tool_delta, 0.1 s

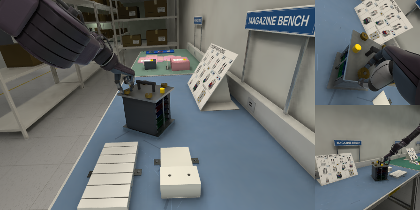R -132 234 642, 0 100 0, 82 0 57, 14, tips 11 21 104, 13 58 105, 6 38 53, -8 36 47, -18 35 42. Base. Camera 415, -2 43 90, 100 6 0

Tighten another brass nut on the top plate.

R500500500500500494509t501493500i499506500m500500504r500498502l500499503
